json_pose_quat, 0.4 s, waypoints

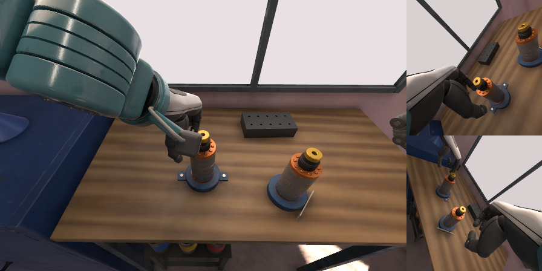R 333 -284 1075, 0 0 -100, 87 50 0, 5, tips 18 33 106, 18 62 107, 6 43 74. L 408 37 1016, 0 0 -100, -92 39 0, 27, tips 15 -16 124, 15 -72 125, 6 -43 74. Base. Head 1 46. Camera 189 2 1267, 69 1 -72, 2 -100 0
{"right": {"position": [0.333, -0.284, 1.075], "rotation": [0.000, -0.500, -0.866, -0.002], "gripper": 0.005, "thumb": [0.018, 0.033, 0.106], "index": [0.018, 0.062, 0.107], "middle": [0.006, 0.043, 0.074]}, "left": {"position": [0.408, 0.037, 1.016], "rotation": [0.002, -0.553, 0.833, 0.001], "gripper": 0.027, "thumb": [0.015, -0.016, 0.124], "index": [0.015, -0.072, 0.125], "middle": [0.006, -0.043, 0.074]}, "base": [0.000, 0.000, 0.000], "head": [0.017, 0.804]}

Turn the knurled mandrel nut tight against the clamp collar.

{"right": {"index": [0.019, 0.061, 0.107], "middle": [0.006, 0.044, 0.074]}, "left": {"position": [0.421, 0.010, 1.015], "rotation": [0.002, -0.570, 0.822, 0.001], "gripper": 0.030, "index": [0.015, -0.079, 0.125]}, "base": [0.000, 0.000, -0.001]}
